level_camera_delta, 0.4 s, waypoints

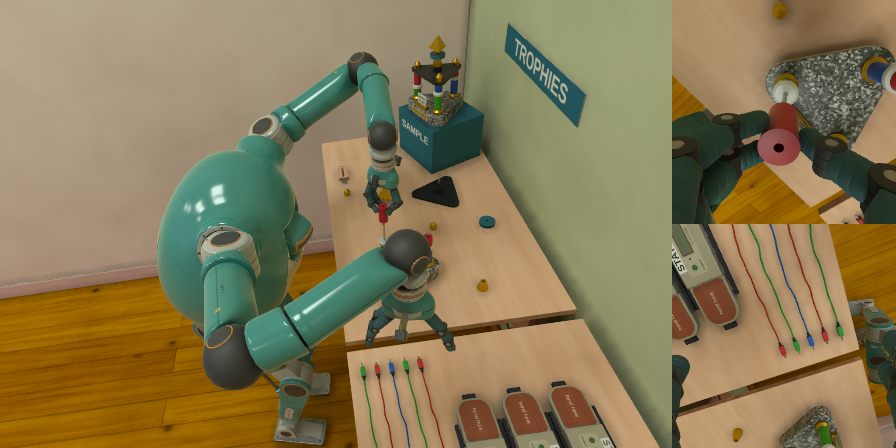R 50 748 499, 0 100 1, -98 0 22, 126, tips 0 -75 146, 12 74 147, -12 74 147. L 36 836 985, -3 100 3, 78 4 -63, 17, tips 0 17 145, 12 -18 147, -12 -18 146. Base. Camera 1056, -8 66 74, 99 11 0

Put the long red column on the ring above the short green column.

R500500500 L499510500500500500485t500488495i500511496m500509497 B500500500
